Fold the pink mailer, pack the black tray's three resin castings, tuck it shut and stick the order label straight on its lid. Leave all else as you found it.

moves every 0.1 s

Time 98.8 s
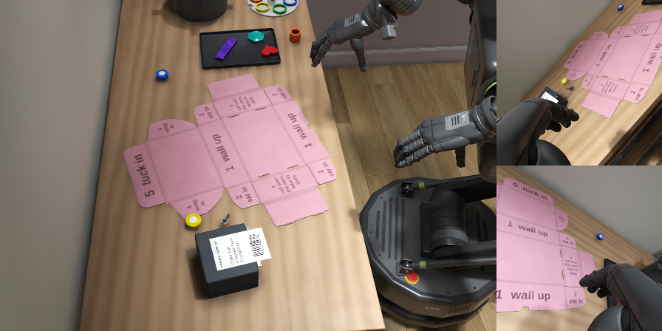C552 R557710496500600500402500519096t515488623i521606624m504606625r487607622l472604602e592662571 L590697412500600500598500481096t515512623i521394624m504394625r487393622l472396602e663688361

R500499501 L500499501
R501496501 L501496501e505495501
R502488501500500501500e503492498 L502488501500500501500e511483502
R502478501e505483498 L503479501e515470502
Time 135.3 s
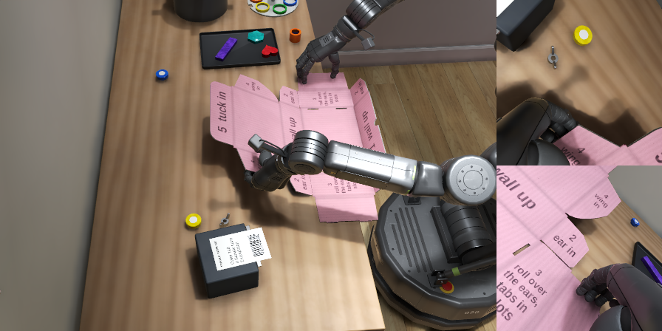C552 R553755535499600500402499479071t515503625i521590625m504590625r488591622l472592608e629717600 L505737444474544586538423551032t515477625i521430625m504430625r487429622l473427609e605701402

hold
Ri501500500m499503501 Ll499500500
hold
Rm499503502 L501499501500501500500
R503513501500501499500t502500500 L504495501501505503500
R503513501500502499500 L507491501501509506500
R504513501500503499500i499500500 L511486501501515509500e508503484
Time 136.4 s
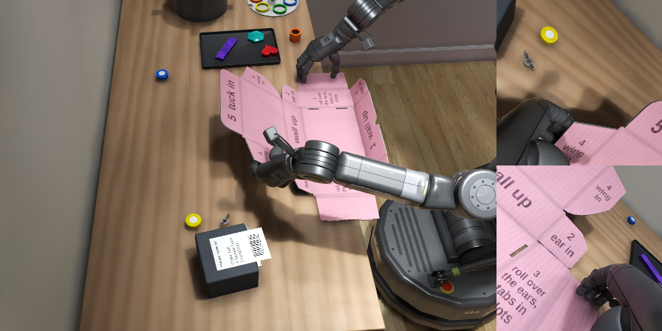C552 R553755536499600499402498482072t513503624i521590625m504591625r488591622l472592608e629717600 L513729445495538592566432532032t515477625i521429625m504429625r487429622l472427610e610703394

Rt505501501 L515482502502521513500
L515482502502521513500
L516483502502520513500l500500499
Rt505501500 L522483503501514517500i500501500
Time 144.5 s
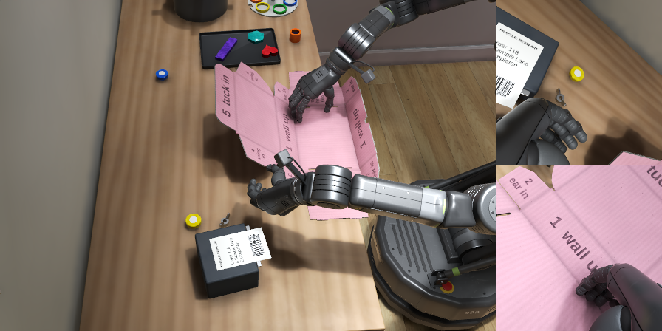C552 R546755500499600499407499462071t515505625i522590625m503592625r488591622l472592608e611723574 L510728425480543588567440544032t515477625i521430626m504430625r487429622l472427609e615703386

Rm500505501 L499500501
hold
Rt500503500m501504501
Rt499503500
Rt499502500
Rm501504502
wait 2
R502501503t498496500i499505500m501510501r500505500l500504498 L497501507500499499500
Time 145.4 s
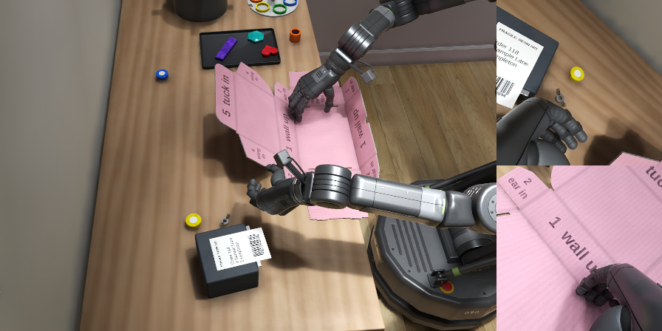C552 R546755500499600499407498463071t516504624i522590625m504591626r488591622l472592608e611724574 L510728425480543588567440544032t515477625i521430626m504430625r487429622l472427609e614703386

R503491505t498489500i499511500m501517500r500510500l500509496 L494502513500498498500
R507483519500503499500t499486499i500511500m500519499r500511500 L492502519500498497500
R512478536500506500500t501491499m500509498 L493500521501498497500
R513484550500508500500m499498499 L496498522501498498500
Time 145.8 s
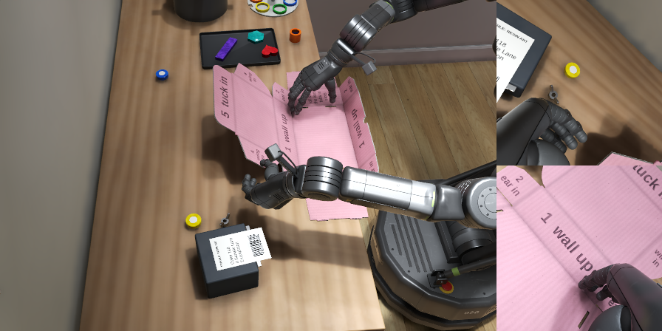C552 R548750506500600500406500466096t514492624i521602625m505609625r487602622l472601604e613722579 L506730430479543588563437546032t515477625i521430626m504430625r487429622l472427609e611702390

R508493556500508500500m499494500e522489540 L497498522500499498500
R503499559500509499500e524487539 L497499522
R501501557500509499500m500497500 L497500522
R499509548500507500500 L497500522
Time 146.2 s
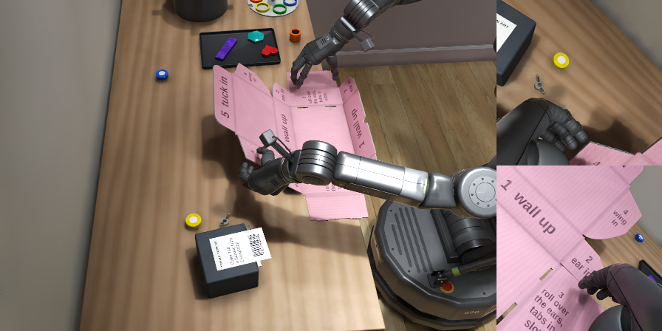C552 R550749528500600500403500477096t515491624i521602625m504603625r487603622l472601604e622717594 L505730439480543588562436546032t515477625i521430626m504430625r487429622l472427609e609701395

R498517535500505500500 L498499521
R499519519 L499498520
R500514508 L500497517
R502511502 L502496512
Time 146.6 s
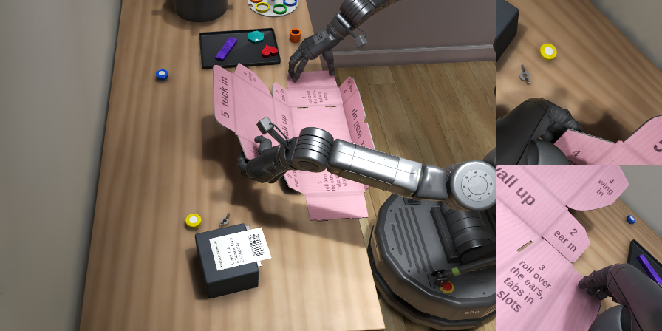C552 R549755537500600500402500481096t515491624i521602625m504602625r487603622l472601604e627717599 L504729447479544588562436546032t515477625i521430626m504430625r487429622l472427609e607702398

R503510501 L504495507500500501500
R504514501 L505494503
R503517501 L505494502500502501500
R504517501m500500502 L505494502501506502500e502498494
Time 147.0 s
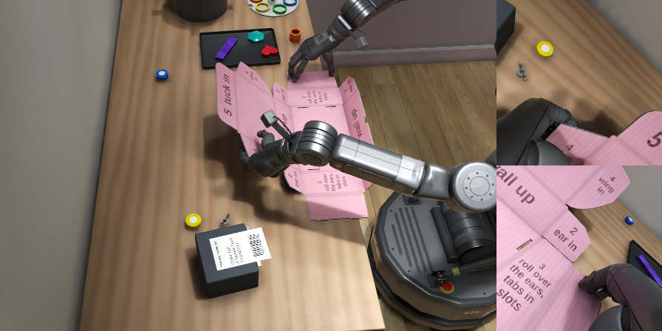C552 R549755538498600499402498481096t515490624i521602625m504602624r487603622l472601604e628718599 L506727449479543588563437546032t515477625i521430626m504430625r487429622l472427609e607702398

L506493501502510504500
Rt500502501 L507491500503515505500
Rm499501502 L508490499503518506500l500501501
R504517501501501497500 L509490500503519506500
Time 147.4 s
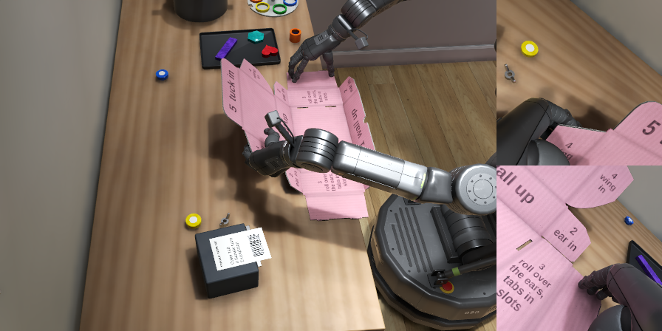C552 R549755538497600499402497482096t515491624i521602625m504602624r487603622l472601604e628718599 L509724449493540592573440532032t515477625i521430626m504430625r487429622l472427609e608701396

Rt500502500m499501502 L509490500503519506500
R504517502501502497500 L509489500503520506500
R504517502500502497500m499501502 L509489500502519507500
R504518502500502497500t502503501m499501502 L515488502501513511500
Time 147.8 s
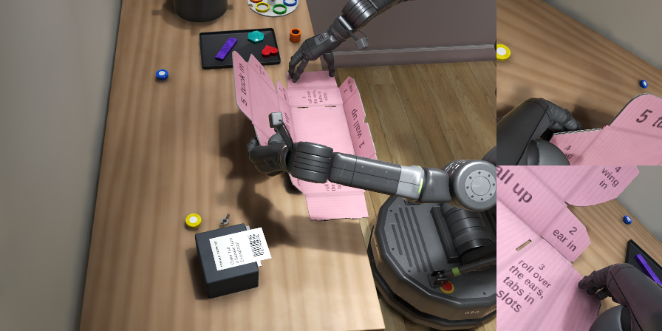C552 R549755537497600500401497483096t513490623i521602625m505602625r487603622l472601604e628718599 L514720448514536592584446509032t515477625i521430626m504430625r487429622l472428610e606700399

R504518502500502497500 L522487503500506515500
Rt503504501 L528487503499502519500
Rt504504501 L529487504499501520500
Rt505504501m498501502 L530490504499500520500e534519469
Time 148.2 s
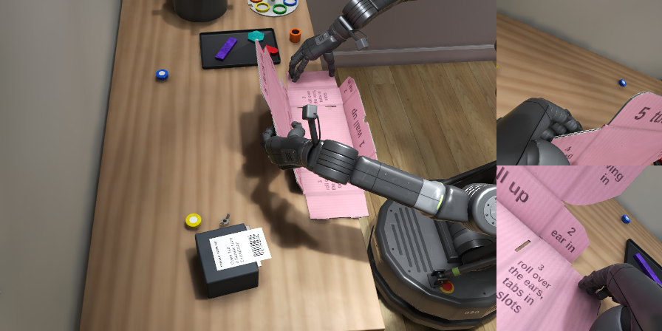C552 R549755537497600500401497484096t513491623i521602625m505603625r487603622l472601604e628719599 L524715449510540591594467504032t515477625i521429626m504430625r487429622l472428610e616708388

R503518502t505505501 L531493505500500520500e535517472
Rm497501501 L532496504500500520500
Rt506505501m497501501 L532499504499501520500
L531502504499501520500
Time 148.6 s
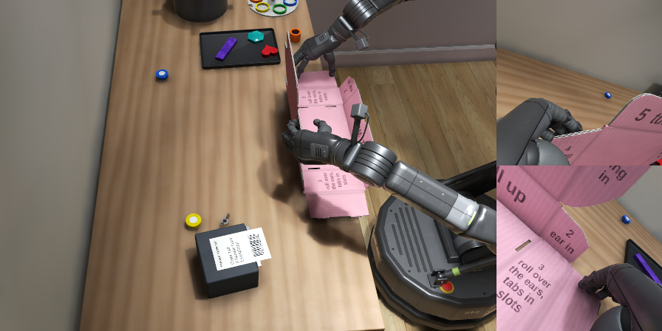C552 R549755537497600500401497484096t513491623i521602625m505603626r487603622l472601604e628718599 L536714450498542591600493505032t515477625i521429626m504429625r487429622l472428610e630715378

L532504505499501520500m501500500
Rt507504501m497500501 L531507504500500520500
L531511504499500520500
Rt508504501 L530514503499500520500
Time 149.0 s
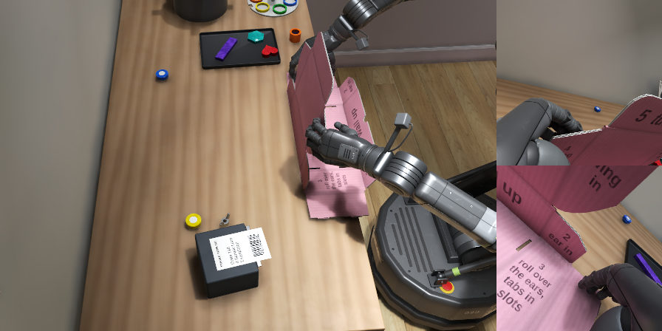C552 R550755537497600500401497484096t513492623i521602625m505603625r487603622l472601604e628718599 L548716451487541590598521505033t515477625i521429626m505429626r487429622l472428610e644721372

Rm496499501 L530515503499500519500
L529518503500501517500m500501500
Rt509503501 L528521503500501516500
L527524504499501515500
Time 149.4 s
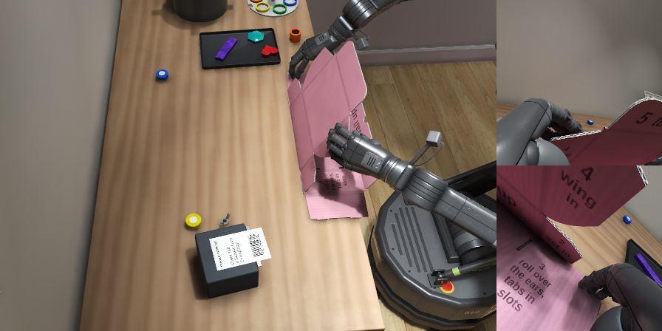C552 R549755537497600500401497483096t513491623i521602625m504603625r487603622l472601604e628718599 L560722451477538590590544504032t515477625i521430626m505429626r487428622l472428610e659728372

L526525504499500515500m499501499
Rt510504501 L519521503499500512500m499501499r500501500
Rm496499501 L512516502499500508500
hold
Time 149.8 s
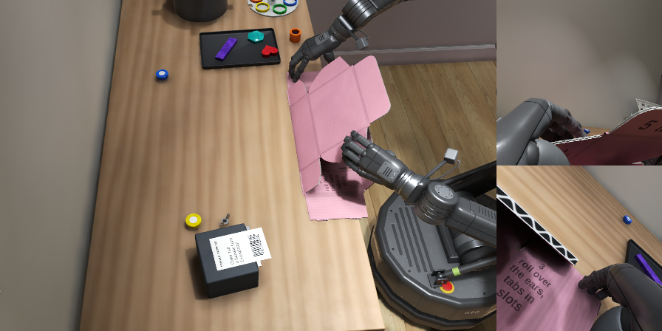C552 R549755538497600500401497483096t514491623i521602625m504603625r487603622l472601604e628718599 L568730452471534589581558504032t515477625i521430626m504430625r487428622l472428610e672742385

L500504501r501502500l500500499
Rt509504501m498498502 Lm500500501
Rm498497502
L498501501500500500500
Lr500501500
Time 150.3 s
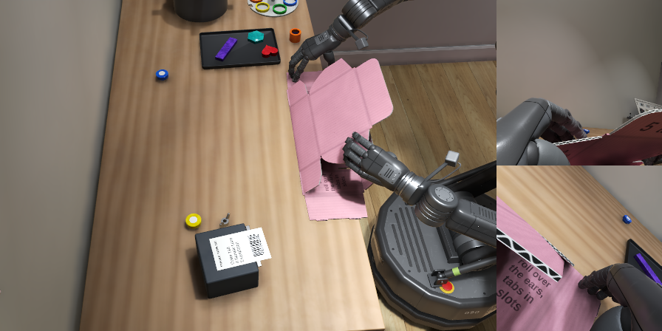C552 R549755538497600500401497483096t515491623i521602625m503603625r487603622l472601604e628718599 L569731452471534589581559504032t515477625i521430626m504430626r488429622l472428609e673743386

Rt509504501
Lr499501500
hold
Rm499497502
L497501502
Rm499496502
hold
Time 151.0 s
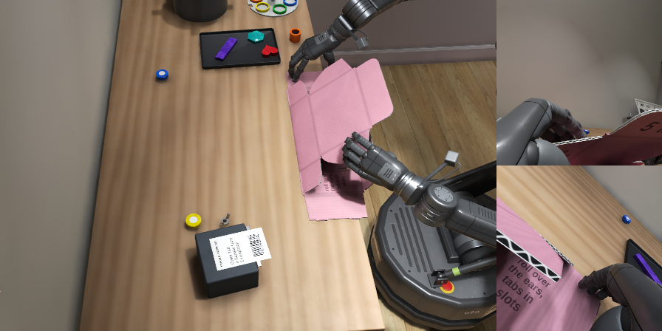C552 R549755538497600500401497483096t515491623i521602625m504603625r487603622l472601604e628718599 L568731452471534589580559504032t515477625i521430626m504430626r487429622l472428609e673743386

Rt508504501m499496501
hold
Rt507504501
L493495500500500497500r500501499
Rt506505501 L484487499501500492500
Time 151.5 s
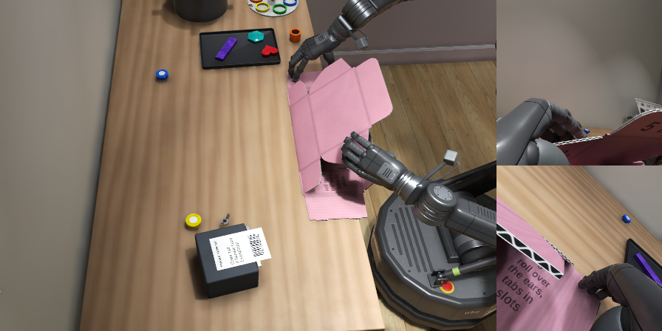C552 R549755538497600500401497484096t515491623i521602625m504603625r487603622l472601604e628718599 L567730452471535589582558504032t515477625i521430626m504430626r487430621l472428609e672742385

L473478499501500486500
Rt505504501 L464475498501500481500
Rm499495502 L457474496501500477500
L453476495501499474500
